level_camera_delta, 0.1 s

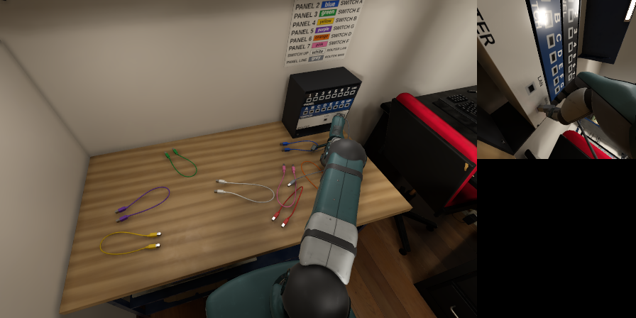R 469 658 825, 50 29 81, -1 -94 34, 1, tips 15 35 124, 16 57 126, 7 45 63. Base. Head -15 49. Camera 1562, 0 75 66, 100 0 0

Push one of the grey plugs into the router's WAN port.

R502499501500500500499t501513496i502488496m500500500 B500500500
